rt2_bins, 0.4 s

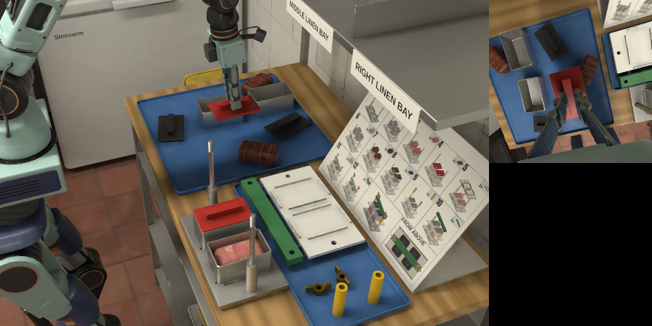R 538 33 160, 10 0 -99, -1 -100 0, 17. Base. Camera 102 -1122 970, 29 72 -64, 93 -37 0

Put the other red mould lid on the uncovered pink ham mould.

0 114 40 129 128 128 128 234 128 128 128
